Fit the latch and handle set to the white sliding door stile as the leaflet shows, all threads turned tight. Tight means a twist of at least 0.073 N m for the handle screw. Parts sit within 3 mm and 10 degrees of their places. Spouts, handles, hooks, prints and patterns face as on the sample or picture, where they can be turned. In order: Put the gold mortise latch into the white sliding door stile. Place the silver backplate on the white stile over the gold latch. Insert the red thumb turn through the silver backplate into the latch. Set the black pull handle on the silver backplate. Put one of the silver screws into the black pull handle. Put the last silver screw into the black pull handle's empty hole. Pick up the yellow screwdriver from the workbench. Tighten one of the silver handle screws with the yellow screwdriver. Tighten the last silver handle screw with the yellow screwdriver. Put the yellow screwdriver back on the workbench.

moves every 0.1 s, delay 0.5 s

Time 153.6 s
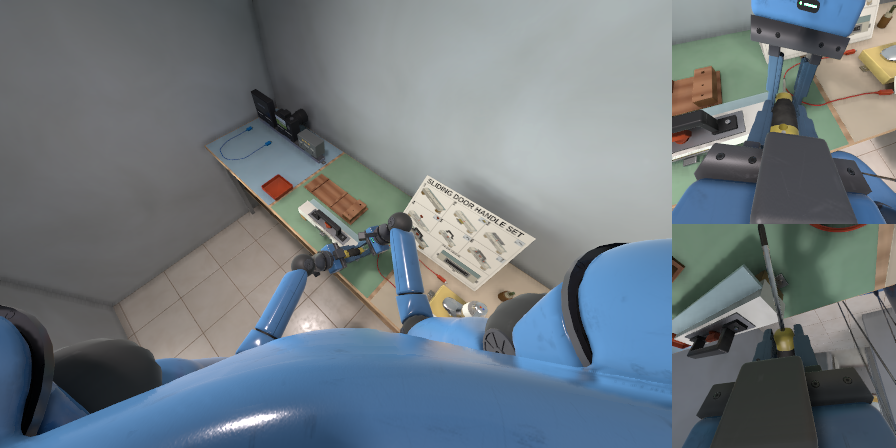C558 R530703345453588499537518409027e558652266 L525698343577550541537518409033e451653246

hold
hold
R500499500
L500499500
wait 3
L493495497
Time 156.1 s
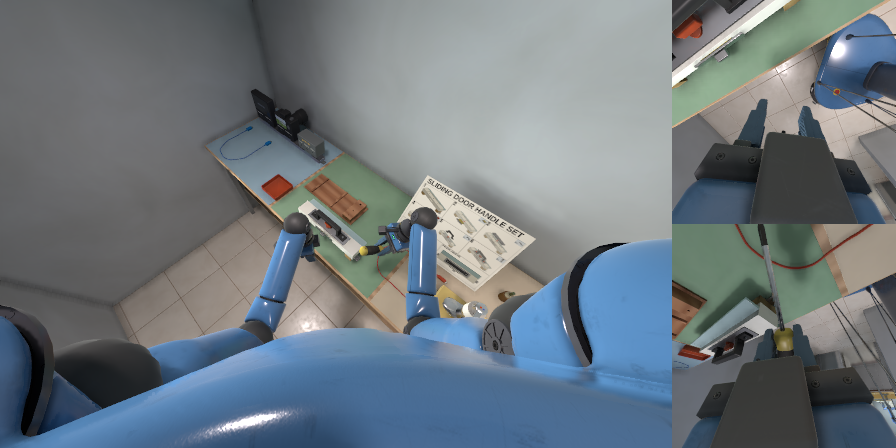C558 R551695342458591499524510403026e560652265 L483700343506600503510502400047e456651263

R563512489495514494500
R563513487496514494500
R563513483496514493500
R561512480496514493500
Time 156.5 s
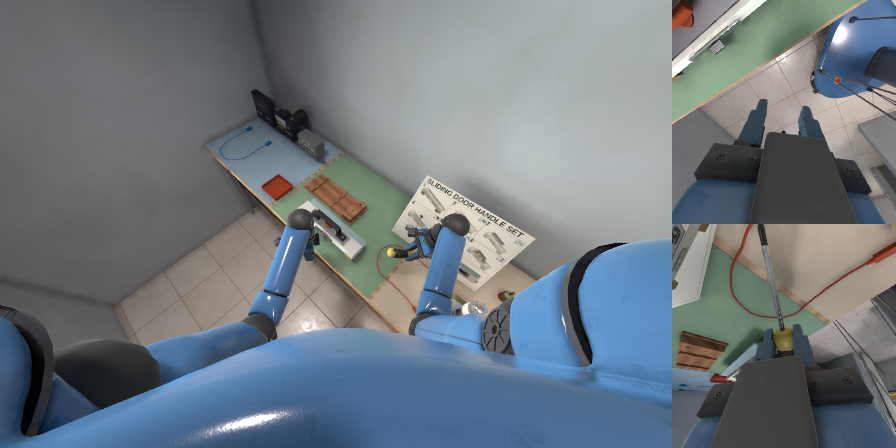C558 R578700339465594499505501400026e564652267 L481701344501600500509500400047e458650268

R559513477496514494500
R558514474497514494500
R556514470497514493500
R554514466497515493500
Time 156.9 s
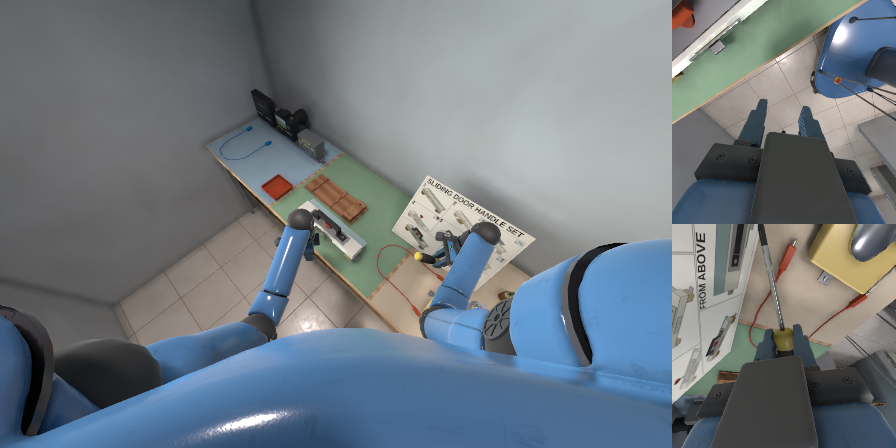C558 R606705333472596499484495401026e570650271 L481701344501600500509500400047e458650267

R551514461498515493500
R547514458498514494500
R544515454498514494500
R542515452498514494500
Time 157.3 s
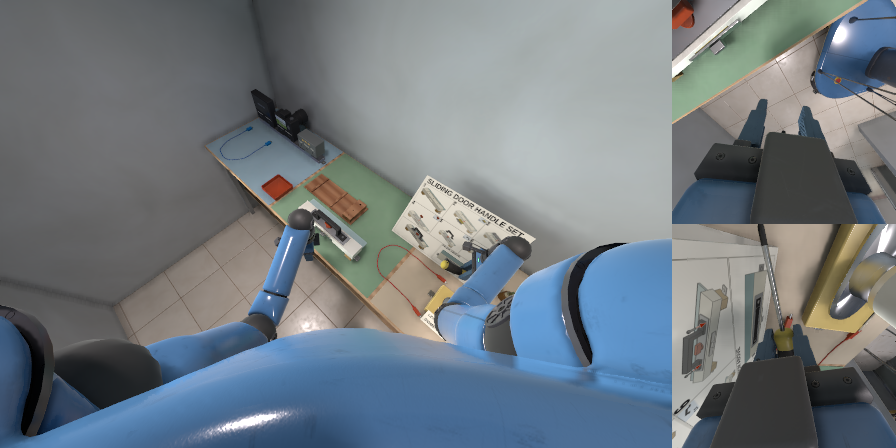C558 R631711322480598499463492407026e579648273 L481701344501600500509500400047e458650267

R540515452499514494500
R540515452499513494500
R537515455499512494500
R532516461499511495500
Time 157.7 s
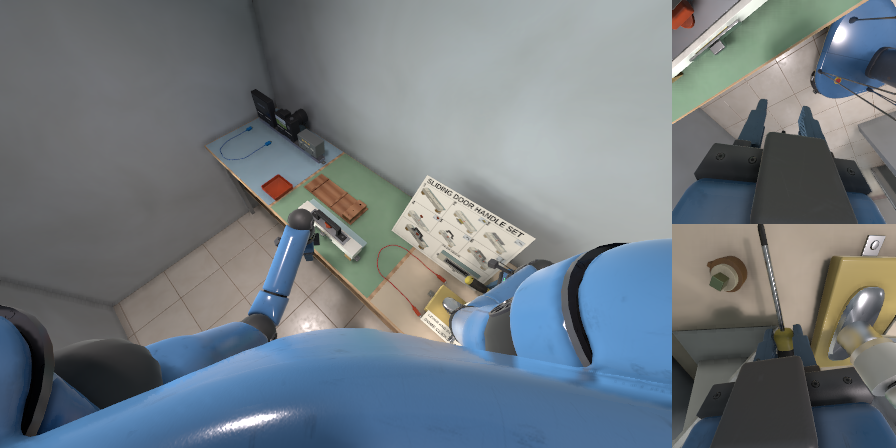C558 R652717305488599500443493418026e587647271 L481701344501600500509500400047e458650268

R521515475500507497500
R510512488500503498500
R503507496
hold
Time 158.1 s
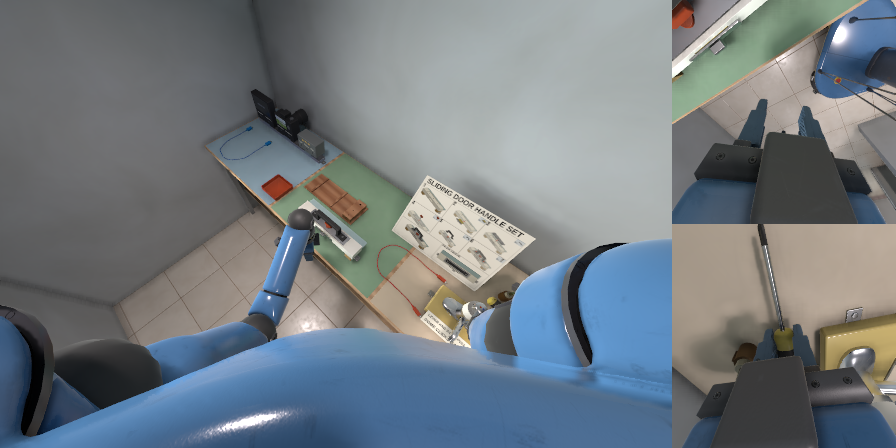C558 R670724284496600500427497432026e596644266 L481701344501600500509500400047e458650268

hold
hold
R500500500500500500516
hold
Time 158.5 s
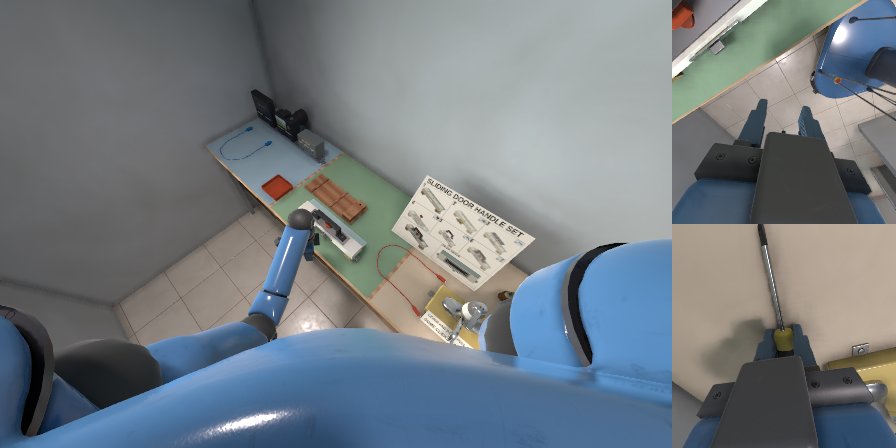C558 R677730275500600500421500439026e604640263 L481701344500600500509500400047e457650268

hold
hold
hold
hold
hold
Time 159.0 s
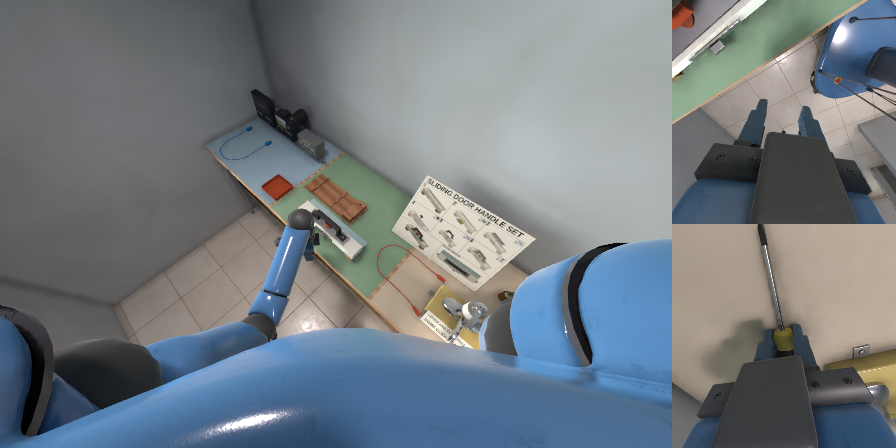C558 R677730274500600499421500439026e604640263 L481701344501600500509500400047e458650268

hold
R500494500
R500487500
R498478499
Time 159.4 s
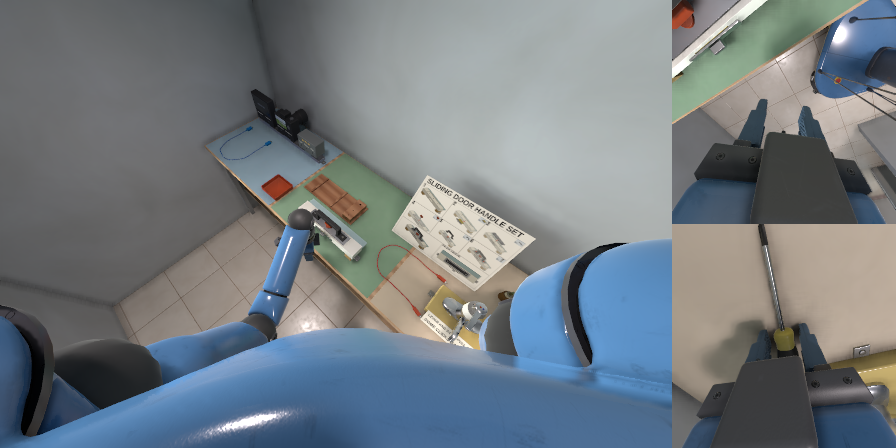C558 R677730274500600499421500439042e604640263 L481701344501600500509500400047e458650268

R496471499
R491469497
R486471496
R487479496
R491487498
